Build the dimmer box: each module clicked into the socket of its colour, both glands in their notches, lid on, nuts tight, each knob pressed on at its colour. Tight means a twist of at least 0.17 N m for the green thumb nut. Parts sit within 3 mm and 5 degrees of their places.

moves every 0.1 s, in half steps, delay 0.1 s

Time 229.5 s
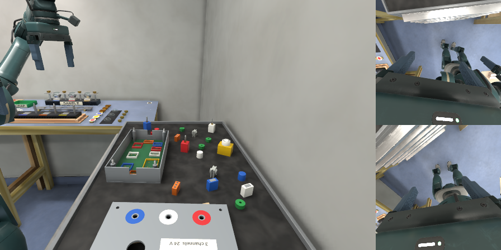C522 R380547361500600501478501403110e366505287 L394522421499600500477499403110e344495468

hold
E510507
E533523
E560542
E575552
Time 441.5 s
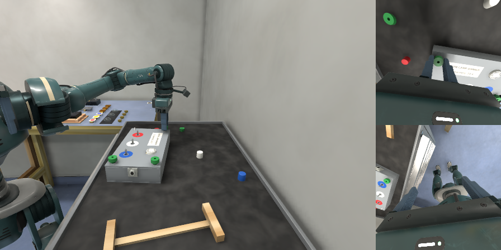C522 R407545331501600501430501429110e358503276 L483579433501600500483500401023e423540476

L498504498500538502500
hold
hold
hold
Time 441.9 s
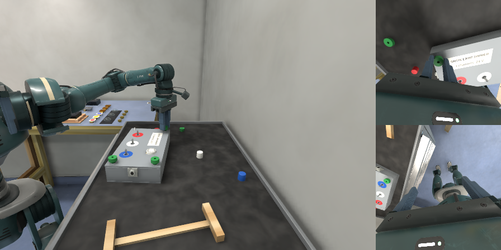C522 R408544331501600501430501429110e358503276 L483579433500600500452500412023e423541476

L500500500500500500500
hold
hold
hold
L500502498500476500510
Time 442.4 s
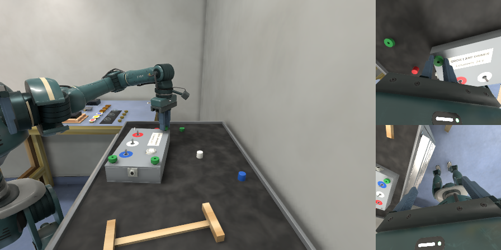C522 R408545331501600501430501429110e358503276 L483579433500600500452500412023e423541476

L500502498500448500506
L500502498498418500500
L498500500498396500500e496492500
L498500502500386500500
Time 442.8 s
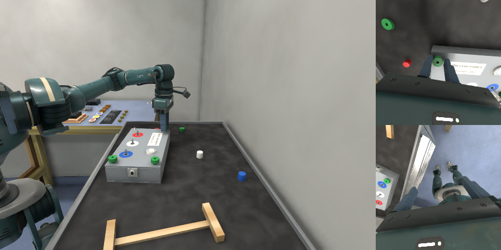C522 R408545331501600501430501429110e358503276 L483580432500600500483500401029e423540476

L500500500500384500500
L502500500500384498500e500490498
L500500500500384498500
L500498500498384498500
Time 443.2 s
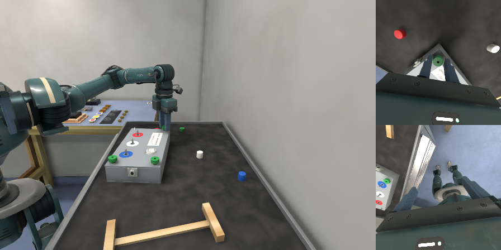C522 R408545331501600501430501429110e358503276 L483579433500600500569500428029e423537476

L500498500498382498500
L500500500498382498500e498490498
L500500500500384500500
L500500500500384500500
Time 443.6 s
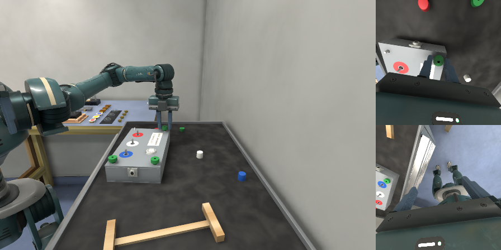C522 R408544331501600501430501429110e358503276 L483579433500600500600500493029e421535476

L500500500500384498500
L500500500500384498500e494486499
L500500500498384498500
L500500500498382498500
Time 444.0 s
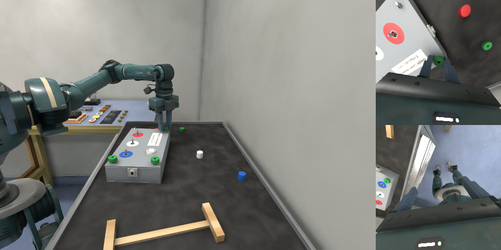C522 R407545331501600501430501429110e358503276 L482579433500600500565500576029e421531475

L500498500500382500500
L500498500500384500500e498484496
L500500502500384498500
L500500500500384498500
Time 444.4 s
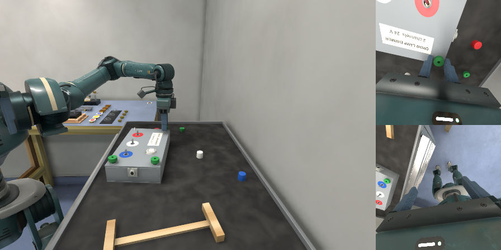C522 R408545331501600501430501429110e358503276 L482579433500600500498500600029e420527474

L500500500498384498500
L500500500498384498500e495478492
L500500500500384500500
L500500500500384500500
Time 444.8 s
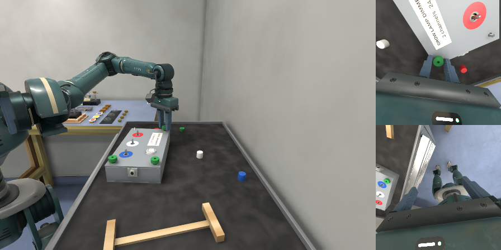C522 R408545331501600501430501429110e358503276 L482579433500600500418500557029e419522473

L500498500500384498500e495472490
L500498500498384498500
L500500500498386498500
L500500500500406500500
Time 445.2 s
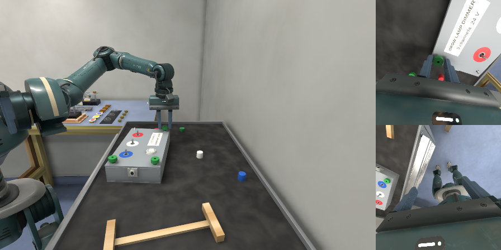C522 R408544331501600501430501429110e358503276 L482579433500600500402500478029e418516470

L500500500500436500483
L500500500500486500500
L500500502500534500500e501516508
L500500500500578500500
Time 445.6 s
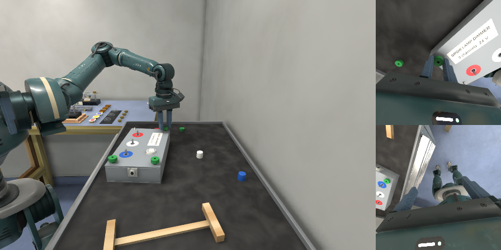C522 R408545331501600501430501429110e358503276 L483579432500600500414500449023e418512468

L500500500500602502500
L500500502502614502500e505534516
L500500502502616502500
L500500502502616502500
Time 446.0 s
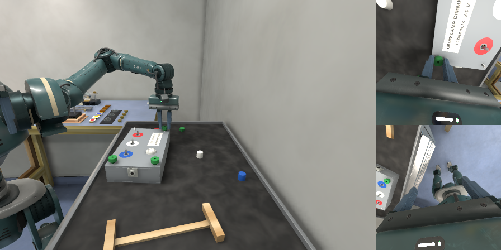C522 R408544331501600501430501429110e358503276 L482579432500600500402500519023e418518471

L500502502500616502500
L500502500502618502500e507530509
L502502500502618502500
L502502500502616502500
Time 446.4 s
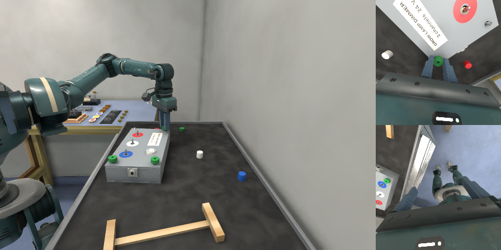C522 R407545331501600501430501429110e358503276 L482579433500600500448500585023e419524473

L502502500502616502500
L502502500502616500500e507524505
L502502500502616500500
L502502498502618500500
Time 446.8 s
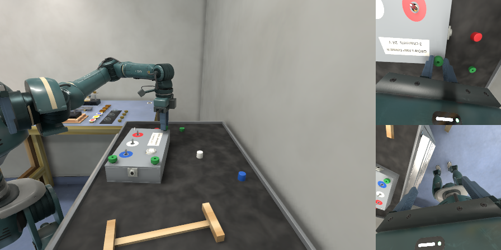C522 R407544331501600501430501429110e358503276 L482579433500600500528500596023e420529475

L502502498502618500500e504520504
L502502498502616502500
L502502498500616502500
L502502496500618502500e504518504
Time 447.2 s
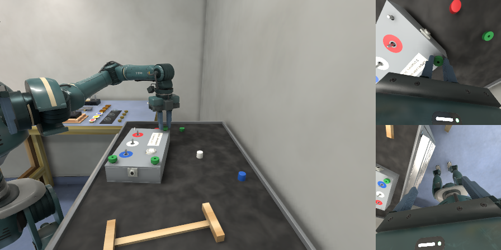C522 R407545331501600501430501429110e358503276 L482579433500600500590500544023e421533475

L500502496500618502500
L500502496500618502500
L500502496500616502500e504516502
L500502496500616502500
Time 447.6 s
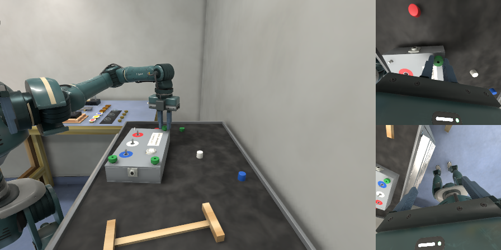C522 R408544331501600501430501429110e358503276 L483579433501600500592499462023e422535476

L498502496500616502500
L498502496502618502500e506512499
L498502496502618504500
L498502496502618504500
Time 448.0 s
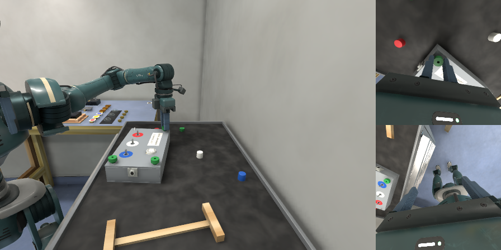C522 R408545331501600501430501429110e358503276 L483579433501600500534499406023e422538476

L498502498502614502500e506512499
L498502498502594502500
L498502498502568502500
L498502498502538502500
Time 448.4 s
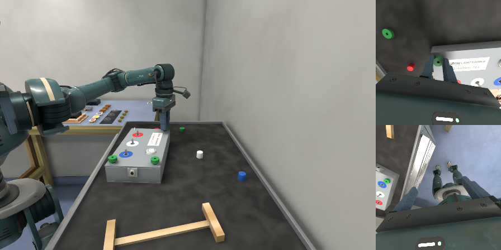C522 R408544331501600501430501429110e358503276 L483579433500600499468500405023e423541476

hold
hold
hold
L498502498500476500510
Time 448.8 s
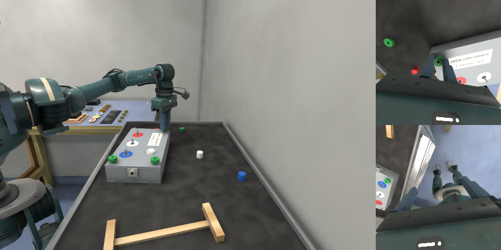C522 R408545331501600501430501429110e358503276 L483579433500600500453500412023e423541476

L498502498500448500506
L498502498500418500500e498494500
L498500500500396500500
L500500502500386498500
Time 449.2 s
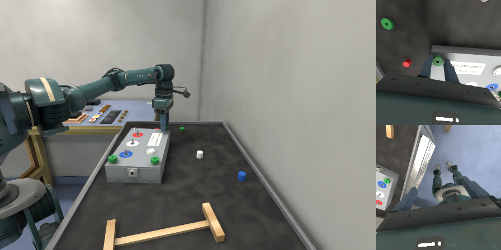C522 R408544331501600501430501429110e358503276 L483579432500600500493500400029e423540476

L500500502500384498500e496492500
L500500500500384498500
L500500498498384500500
L500500500498382500500
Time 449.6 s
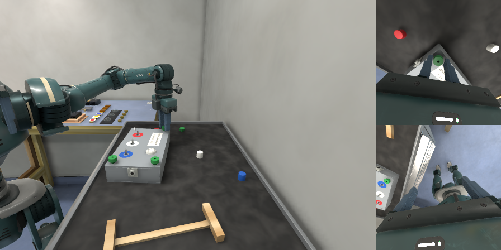C522 R408544331501600501430501429110e358503276 L483579433500600500561500421029e422538476

L500500500500382498500e496486498
L500500500500384498500
L500500500500384498500
L500500502498384500500e498488498
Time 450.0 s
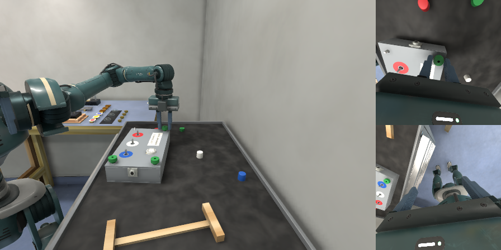C522 R408545331501600501430501429110e358503276 L482579433500600500600500503029e422535476

L500500500498384498500
L500500500500384498500
L500500500500384500500e498484496
L500500500500384500500
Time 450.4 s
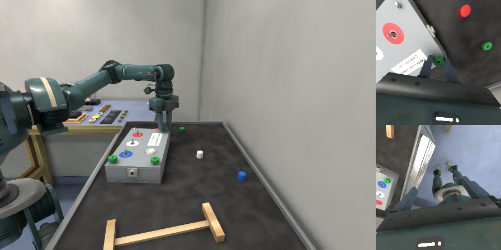C522 R408545331501600501430501429110e358503276 L482579433500600500565500576029e421531475

L500500500500382498500
L500498500500382498500e496482496
L500500500498384498500
L502500500498384498500
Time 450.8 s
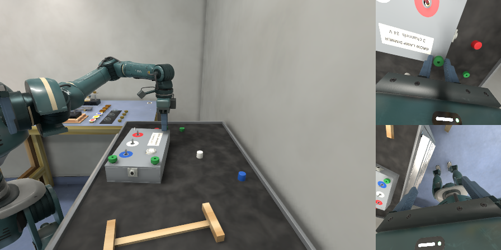C522 R408544331501600501430501429110e358503276 L482579433500600500487500599029e420528474

L500500500500384498500
L500498500500384498500e497478492
L500500500500384500500
L500500500498384498500
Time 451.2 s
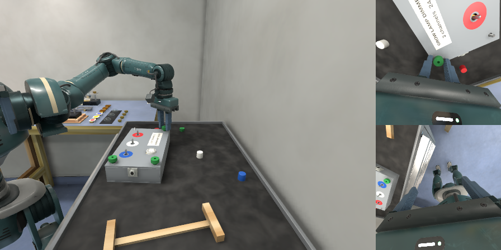C522 R408545331501600501430501429110e358503276 L483579433500600500418500557029e419523473

L500500500498384498500
L500500500500384498500e495474490
L500500500500386500500
L500500500498406500500
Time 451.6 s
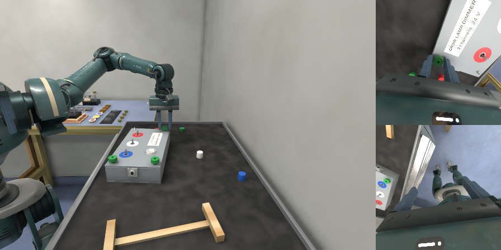C522 R407544331501600501430501429110e358503276 L483579433500600500402500478029e418517471

L500500500498436498483
L500498500500486500500
L500500500500534500500
L500500500500578502500e503526512
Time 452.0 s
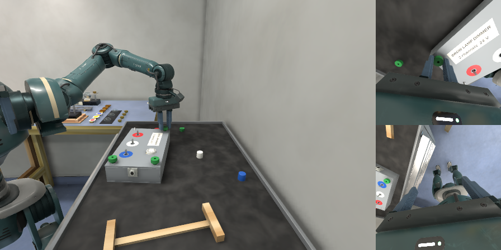C522 R408545331501600501430501429110e358503276 L483579433500600500414500449023e418513469

L500500500500604502500
L500500500502614502500
L500500500502616502500e505532514
L500500500500616502500
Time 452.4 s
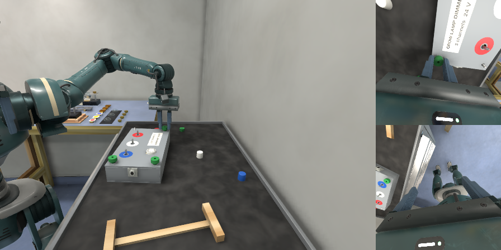C522 R408544331501600501430501429110e358503276 L483579433500600500402500519023e418519471

L500500500500616502500
L500502500502616502500
L500502500502616502500e507526507
L500502500502618502500
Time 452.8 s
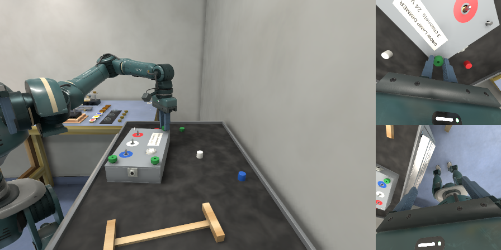C522 R407544331501600501430501429110e358503276 L482579433500600500448500585023e419524473

L500502500502618502500
L500502500502616502500e510522503
L500502498502616502500
L500502498502616502500
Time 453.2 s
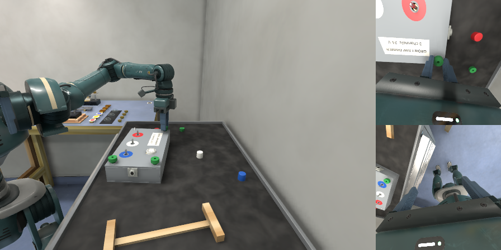C522 R408544331501600501430501429110e358503276 L482579433500600500518500598023e420529475

L500502498502618500500
L500502498502618500500e504520504
L500502498500618500500
L500502498500616502500
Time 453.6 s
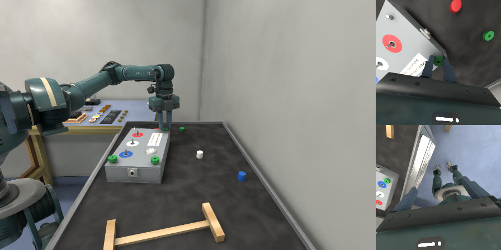C522 R408545331501600501430501429110e358503276 L483579433500600500590500543023e421533475

L500502498500616502500e506516501
L500502498500616502500
L500502498500618502500
L500502498502618502500e508514499
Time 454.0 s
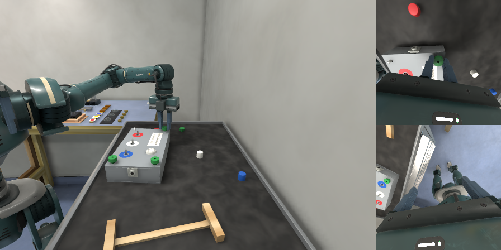C522 R408545331501600501430501429110e358503276 L483579433500600500593499462023e422536476

L500502498502616502500
L498502498502616502500
L498502498502618502500e506512499
L498502498502618502500
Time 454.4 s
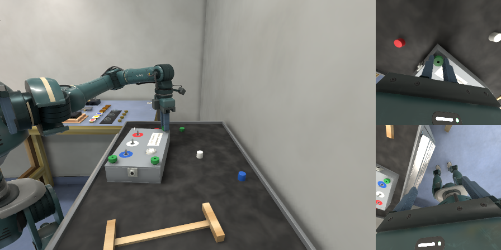C522 R408545331501600501430501429110e358503276 L483579433501600500534499406023e422538476

L498502498502612502500
L498502498502594502500e504508500
L498502498502568502500
L498502498502538502500
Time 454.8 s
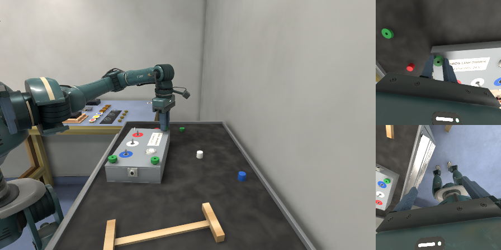C522 R408545331501600501430501429110e358503276 L483579433501600499463499407023e423541476

hold
hold
hold
L500500500500500500500
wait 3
L500500498500478500510
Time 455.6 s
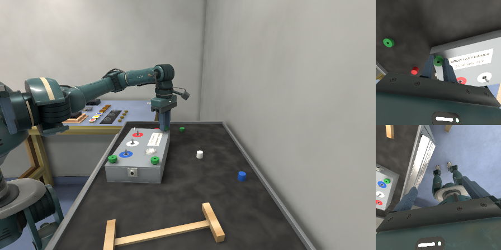C522 R408545331501600501430501429110e358503276 L483579433500600499452500412023e423541476

L498502498500452500506
L498502500500424500500
L500502500500404500500e498494500
L500500500500394500500
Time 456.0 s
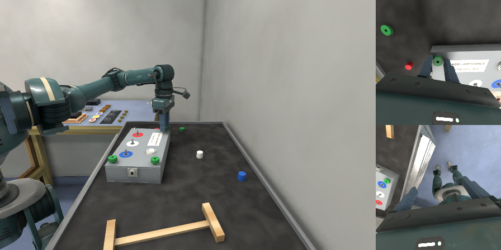C522 R408545331501600501430501429110e358503276 L483580433500600500481500402029e423540476

L500500500500392500500
L500500500500392498500
L500500500500394498500e496492500
L500500500500394498500
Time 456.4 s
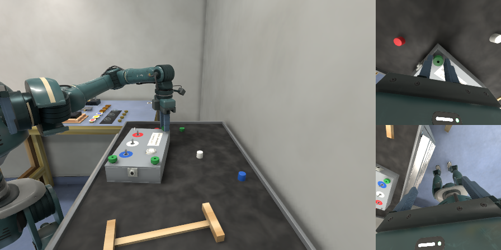C522 R408545331501600501430501429110e358503276 L483580433500600500555500416029e422537476

L502500500498392498500
L500500500498392500500
L500498500498392500500e498488498
L500500500500392498500
